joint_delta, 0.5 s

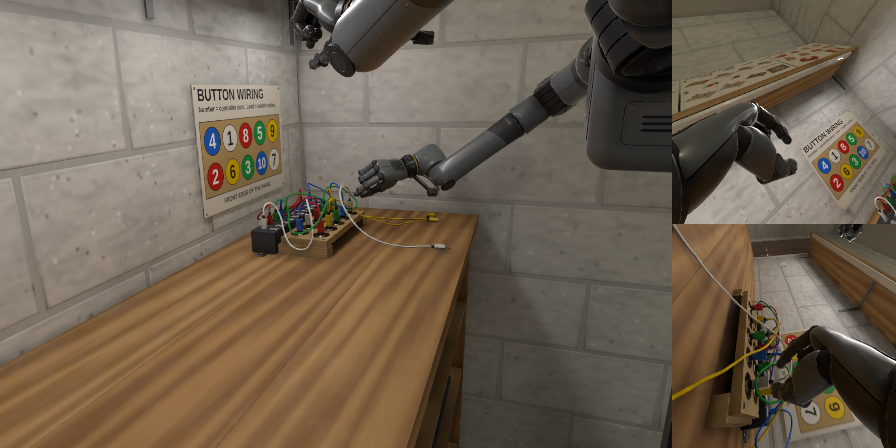R joints 31 74 -67 81 31 37 -6, 649 -340 963, 80 17 -57, 13 89 44, 12, tips 17 27 124, 25 66 125, 6 44 75, -13 40 67. L joints 63 105 -70 134 -45 -23 144, 538 124 1292, 71 -41 -57, -49 29 -82, 12, tips 17 -27 123, 25 -66 125, 6 -43 74, -13 -40 66. Torso joints 743. Base. Camera 152 840 1226, 42 -87 -27, -90 -43 -2

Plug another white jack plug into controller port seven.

R474591539606517476511501t500499500i500501500m500500500r500500499 L499498499499499499499501t499500500i500500500m500500500r500500500 T501 B500500500
